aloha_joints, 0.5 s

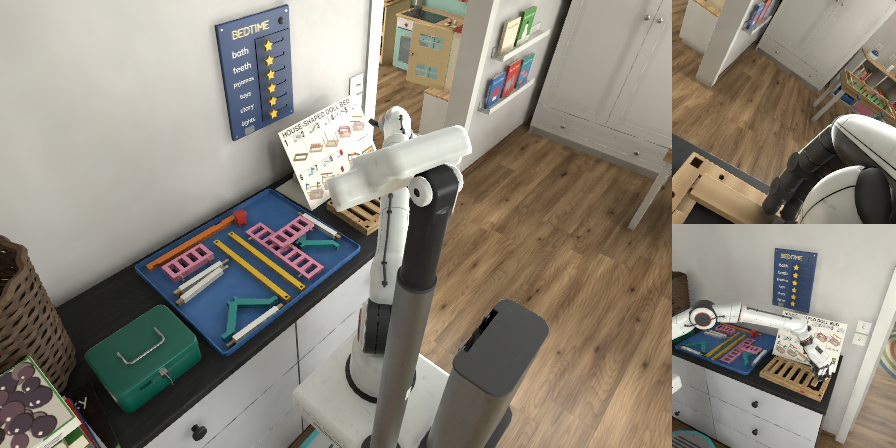R joints 54 57 48 -49 59 44, 485 -732 93, 0 -2 -100, -14 -99 2, 4, tips 21 53 176, 34 75 178, 9 80 178, -15 60 79, -31 60 72. Torso joints 571. Base. Camera -239 529 1086, 48 -57 -67, -75 -66 2
[0.951, 0.997, 0.832, -0.856, 1.030, 0.761, 0.03, 0.021, 0.053, 0.176, 0.034, 0.075, 0.178, 0.009, 0.080, 0.178, -0.015, 0.060, 0.079, -0.031, 0.060, 0.072, 0.571, 0.000, 0.000, 0.000]

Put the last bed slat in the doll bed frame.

[0.951, 1.004, 0.859, -0.862, 0.989, 0.803, 0.00, 0.023, 0.064, 0.173, 0.032, 0.072, 0.176, 0.008, 0.074, 0.175, -0.015, 0.061, 0.079, -0.031, 0.060, 0.072, 0.571, 0.000, 0.000, 0.000]
